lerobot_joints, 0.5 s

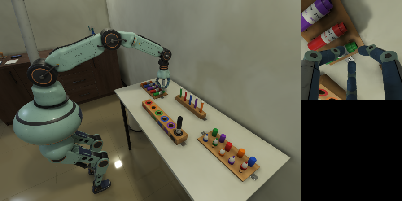R joints 8 56 52 2 63 52, 642 -89 60, -1 1 -100, 50 -87 -1, 29, tips 0 -23 146, 20 12 146, -20 11 146. Torso joints 252. Base. Camera 103 -866 609, 40 71 -58, 87 -50 -2
{"j1.pos": 7.8, "j2.pos": 56.4, "j3.pos": 52.1, "j4.pos": 1.9, "j5.pos": 62.9, "j6.pos": 51.7, "grip.pos": 21, "thumb_x.pos": 0.0, "thumb_y.pos": -22.6, "thumb_z.pos": 146.3, "index_x.pos": 19.8, "index_y.pos": 11.6, "index_z.pos": 146.4, "middle_x.pos": -19.6, "middle_y.pos": 11.4, "middle_z.pos": 146.4, "t1.pos": 251.7, "forward.pos": 0.0, "left.pos": 0.0, "turn_left.pos": 0.0}

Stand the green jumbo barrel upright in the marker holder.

{"j1.pos": 7.7, "j2.pos": 59.8, "j3.pos": 51.5, "j4.pos": 1.9, "j5.pos": 60.2, "j6.pos": 51.6, "grip.pos": 21, "thumb_x.pos": 0.0, "thumb_y.pos": -22.5, "thumb_z.pos": 146.1, "index_x.pos": 20.0, "index_y.pos": 11.8, "index_z.pos": 146.5, "middle_x.pos": -19.3, "middle_y.pos": 11.9, "middle_z.pos": 146.5, "t1.pos": 251.7, "forward.pos": 0.1, "left.pos": -0.1, "turn_left.pos": 0.0}
